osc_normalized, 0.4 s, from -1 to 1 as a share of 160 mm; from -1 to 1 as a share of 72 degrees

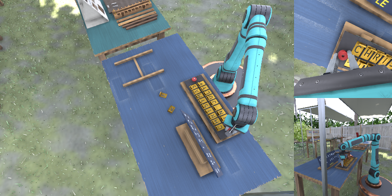R 544 358 911, 0 0 -100, 37 -93 0, 28. Base. Camera 1034 403 1918, -22 -44 -87, -80 59 -10

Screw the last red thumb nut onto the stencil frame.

[-0.001, 0.000, -0.044, 0.000, 0.000, 0.000, 1.00, 0.000, 0.000, 0.000]
